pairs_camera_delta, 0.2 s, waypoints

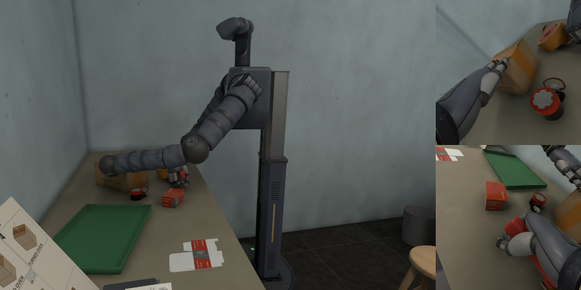R -162 190 1310, 23 97 1, -69 17 -70, 0, tips 34 46 116, 21 45 98, 5 45 98, -10 40 96, -23 40 94. L -406 160 1210, -10 79 60, 21 61 -77, 29, tips 56 -104 74, 27 -143 97, 4 -153 102, -17 -145 97, -40 -122 85. Base. Camera 1320, 1 -97 -25

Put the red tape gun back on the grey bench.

R: position x=-1 y=+0 z=+0 rotation rx=+0.0 ry=-0.1 rz=+0.0 grip=+71 thumb thumb_x=-20 thumb_y=-58 thumb_z=+6 index index_x=+1 index_y=+37 index_z=+26 middle middle_x=-1 middle_y=+31 middle_z=+25 ring ring_x=-2 ring_y=+43 ring_z=+25 little little_x=-3 little_y=+43 little_z=+17 | L: position x=+2 y=+7 z=+0 rotation rx=-1.5 ry=+0.4 rz=-0.5 grip=-15 thumb thumb_x=+0 thumb_y=+0 thumb_z=+0 index index_x=+0 index_y=+2 index_z=+3 middle middle_x=+0 middle_y=+8 middle_z=+8 ring ring_x=+1 ring_y=+1 ring_z=+1 little little_x=+0 little_y=+0 little_z=+0 | base forward=+0 left=+0 turn_left=+0.0
